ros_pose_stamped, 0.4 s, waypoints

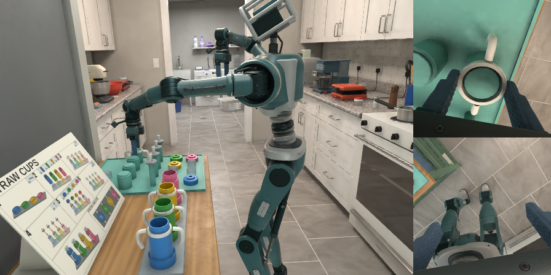R 316 -156 371, 0 0 -100, 0 -100 0, 110. L 610 247 72, 0 0 -100, 42 -91 0, 59. Base. Camera -205 1281 522, 38 -87 -30, -92 -39 -3
right_pose: {position: {x: 0.3161, y: -0.1563, z: 0.3712}, orientation: {x: -1.000, y: 0.000, z: 0.001, w: 0.001}}
right_gripper: {position: 0.1100}
left_pose: {position: {x: 0.6095, y: 0.2471, z: 0.0715}, orientation: {x: -0.976, y: -0.217, z: 0.000, w: 0.000}}
left_gripper: {position: 0.0590}
base: {forward: 0.0000, left: 0.0000, turn_left: 0.000}

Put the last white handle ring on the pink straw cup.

left_pose: {position: {x: 0.6095, y: 0.2471, z: 0.1035}, orientation: {x: -0.976, y: -0.217, z: 0.000, w: 0.000}}
left_gripper: {position: 0.0440}
